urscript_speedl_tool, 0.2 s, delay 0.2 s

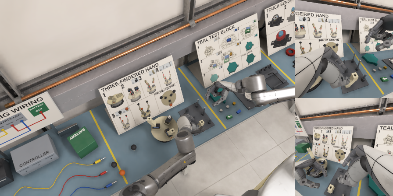R 255 1211 715, -52 77 -38, -59 0 81, 17, tips 15 27 134, 16 74 135, 7 47 80, -11 44 71. L 176 1295 636, 55 78 30, 48 0 -88, 16, tips 15 -28 134, 17 -74 136, 7 -46 80, -11 -44 71. Camera 1407, -4 85 52, 100 5 0

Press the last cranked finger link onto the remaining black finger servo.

speedl(in_tool([-0.005, 0.000, 0.001, 0.00, 0.00, 0.00]), a=5) # right
rq_move(212) # right
set_thumb([0.000, 0.000, 0.000]) # right
set_index([0.000, 0.000, 0.000]) # right
set_middle([0.000, 0.000, 0.000]) # right
set_ring([0.000, 0.000, 0.000]) # right
speedl(in_tool([0.000, -0.001, 0.004, 0.00, 0.00, 0.00]), a=5) # left
rq_move(216) # left
set_thumb([0.000, 0.000, 0.000]) # left
set_index([0.000, 0.000, 0.000]) # left
set_middle([0.000, 0.000, 0.000]) # left
set_ring([0.000, 0.000, 0.000]) # left
